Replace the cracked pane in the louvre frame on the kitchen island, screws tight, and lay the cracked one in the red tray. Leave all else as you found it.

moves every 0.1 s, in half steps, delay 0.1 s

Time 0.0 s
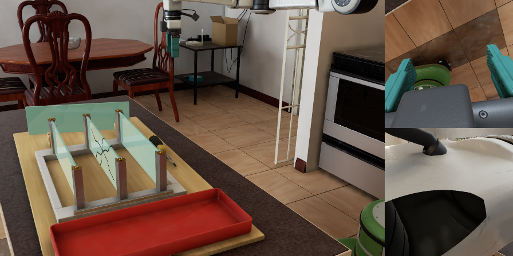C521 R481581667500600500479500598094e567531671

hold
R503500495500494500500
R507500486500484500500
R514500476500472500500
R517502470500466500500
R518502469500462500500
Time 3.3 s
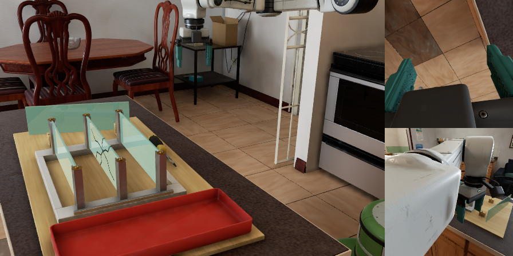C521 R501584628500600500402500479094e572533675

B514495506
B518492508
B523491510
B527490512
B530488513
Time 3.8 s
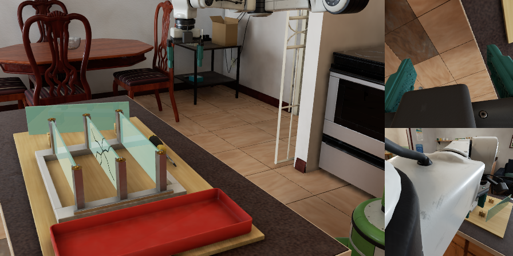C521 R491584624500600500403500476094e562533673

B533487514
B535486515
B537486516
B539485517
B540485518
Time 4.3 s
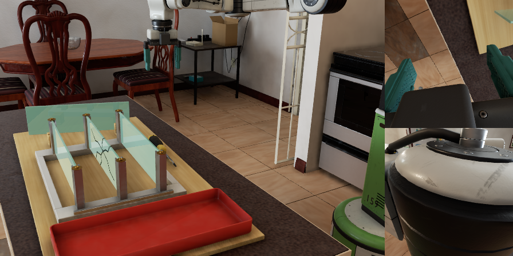C521 R472584615500600500404500471094e539533667

B540485518
B539485517
B538485516
B536486516
B534487515
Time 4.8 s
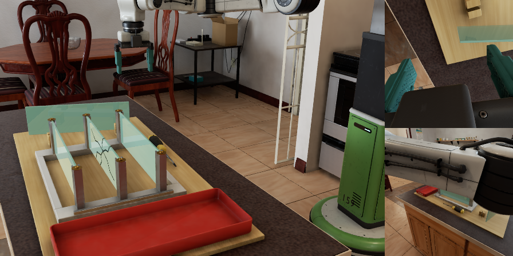C521 R449584602500600500406500465094e513533659

B532488514
B529489512
B525490511
B520492509
B516494507
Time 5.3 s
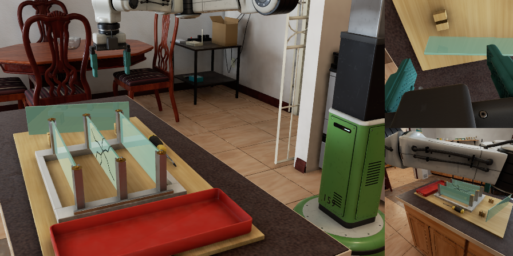C521 R433584592500600500408500460094e494533652

B512496505
B507497504
hold
hold
hold
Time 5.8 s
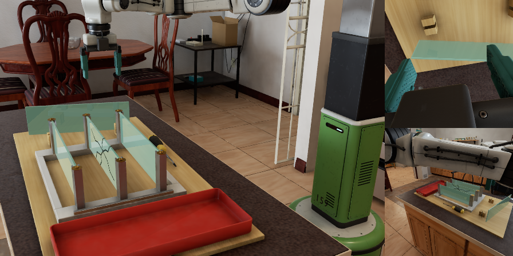C521 R427584588500600500409500458094e487533649

hold
hold
E497501
E479504
E449509
E419514
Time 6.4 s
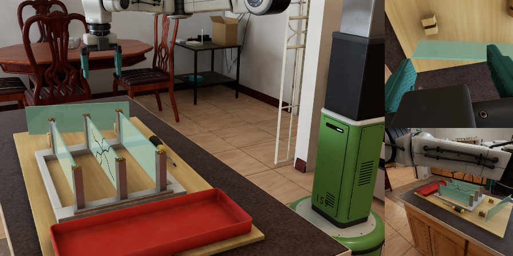C521 R427584588500600500409500458094e487533649

E404517
E409516
E436511
hold
hold
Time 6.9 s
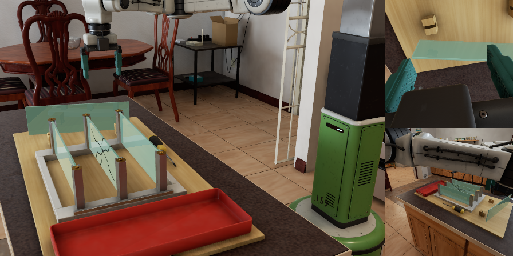C521 R427584588500600500409500458094e487533649

hold
hold
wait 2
R524510490500500500460
R551522476500500500460
R573534466500500500460
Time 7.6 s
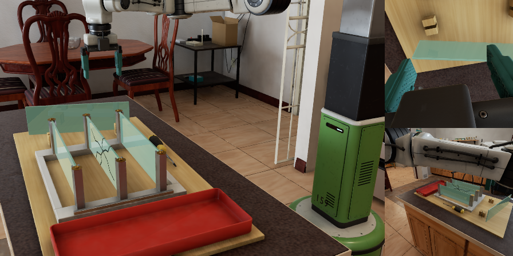C521 R428584588500600500409500458094e488534650

R582540461
R588542460500500500460
R588540458e515532505
R588540458e514532502
R588544460e511536496
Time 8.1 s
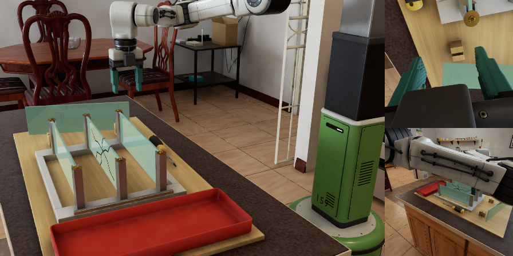C521 R450595577499600500409499458061e493543652

R579556463
R566570469
R542582481
R520588491
R504576499
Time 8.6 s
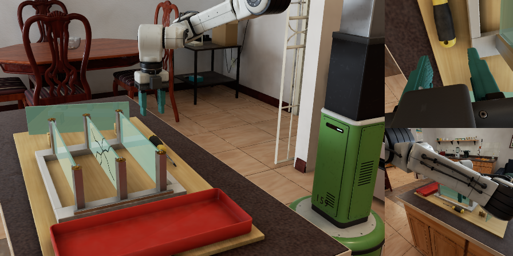C521 R468609569500600500409500458048e496555650

R500554500
R500528502
hold
hold
hold
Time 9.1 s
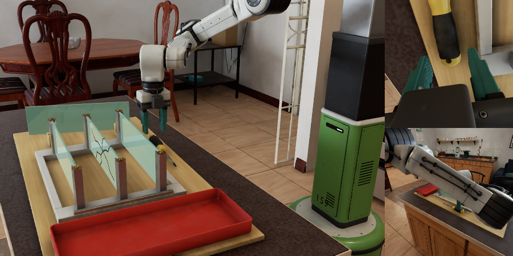C521 R469624569500600500409500458048e499561649

hold
hold
R500498500
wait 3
R503512496500502500500
R503524494
R503532494
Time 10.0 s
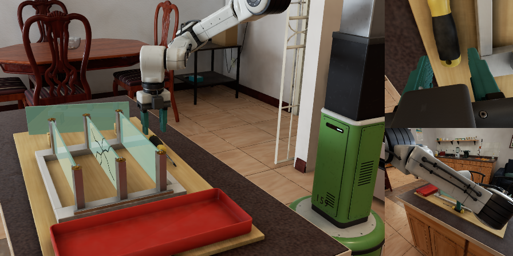C521 R469625568500600500409500459048e499562649

R500528498
R500518500
hold
hold
hold
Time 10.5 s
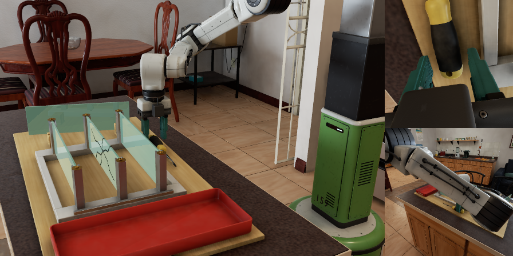C521 R469630568500600500409500459048e500564648

R500510500
R500520500
R500522500
R502518500
hold
R500504500
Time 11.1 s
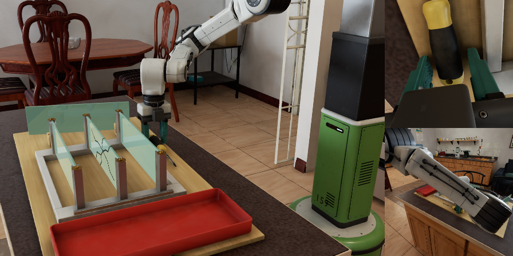C521 R469634568500600500409500459048e501566647

hold
R500500500500500498497
R500498500500500498496
hold
hold
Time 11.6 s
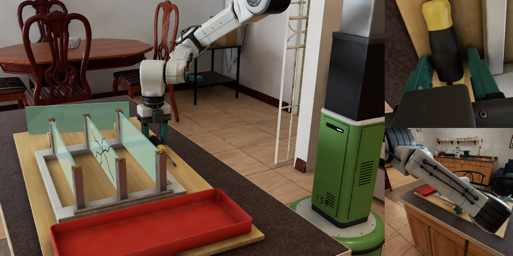C521 R469635568501600500409501459048e501566647

hold
R500500500500500500497
hold
R502500500500500500497
hold
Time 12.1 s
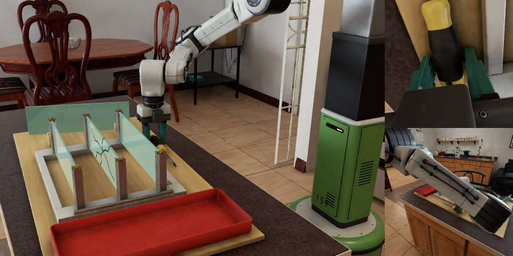C521 R469635568501600500409501459041e501566647

R500498500500500500497
hold
R500500500500500500497
hold
hold
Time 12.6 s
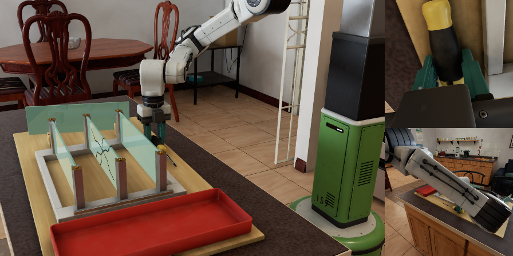C521 R469635568501600500409501459033e501566647

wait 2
R500470500
R502438500500502500500
R509424506504510503500
R520430512508520503500
R526448517513536504497e490484500
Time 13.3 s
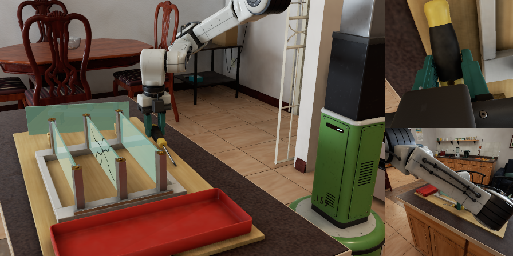C521 R470625568500600501408500462033e499563648

R529464517520546503500e468462495
R533476518524552502500e449436491
R539478521524552500500e441416488
R541480521523554498500e445416480
R543478522523554496500e453424478
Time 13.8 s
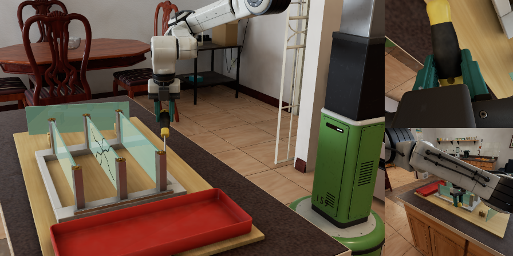C521 R479615573501598518400501501032e491550647

R543478522523554494500e465442480
R543478520522552492500e472448483
R544478518520552491500e480452488
R546478516520554489500e489468494
R546478516518554487500
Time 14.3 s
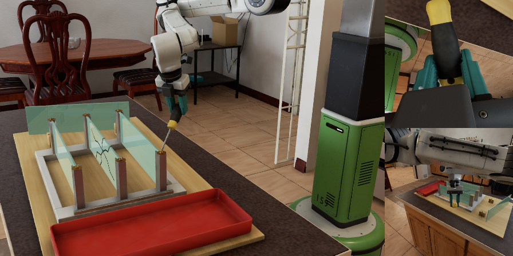C521 R490610578518593533412500548032e482534642

R544478516517552485500
R542478513515552482500
R535480508513552482500
R511490498511544484500
R486500487508532487500
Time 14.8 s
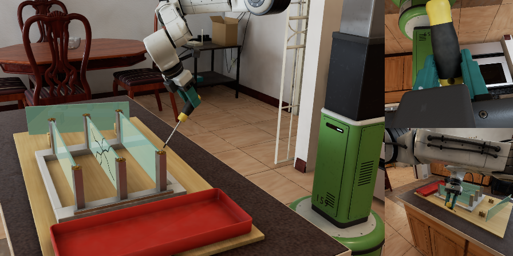C521 R501604582547583531444500583032e484532646

R467508480503518492500
R463512479
R474510487
hold
hold
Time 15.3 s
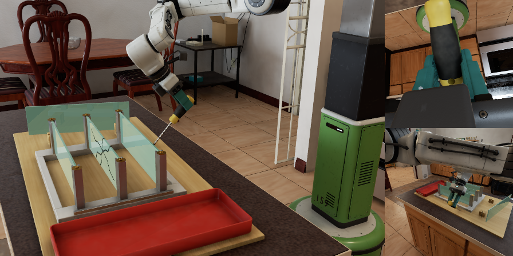C521 R495606578556579525458501591032e482534643

hold
hold
R481500491500500502500
R462498483497500508500
R455484478493500515500
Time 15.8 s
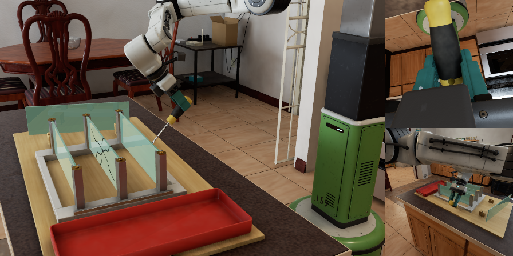C521 R492606577555580525458500591032e482534642

R455470480490500525500
R453464478487500530500
R451468477485500530500
R449470477487500530500
R449474477487500530500e505478509
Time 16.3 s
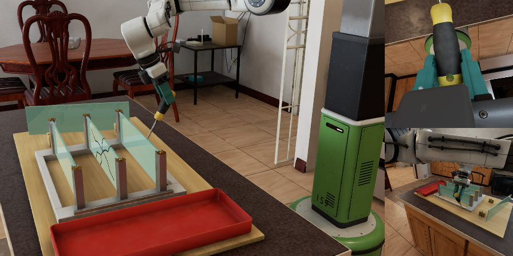C521 R479599571535592516458500591032e481529643

R448478475487500530500
R446482474485500528500
R448486475485500528500
R451492477487500526500
R460494483490500523500
